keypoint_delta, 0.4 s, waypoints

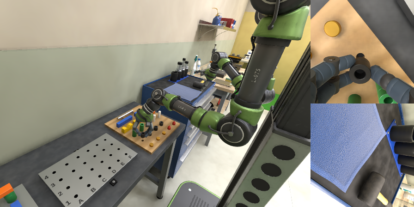R 384 345 1098, -33 67 67, -29 -74 60, 126, tips 0 -75 146, 12 74 147, -12 74 147. L -8 525 628, 0 100 0, -98 0 -18, 16, tips 0 16 145, 12 -17 147, -12 -17 147. Base. Camera 1439, 5 47 88, 99 -11 0

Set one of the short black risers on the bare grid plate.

R500500500t500500500i500500500m500500500 L385487422520501498487500504t500489496i500508497m500509497 B500500500
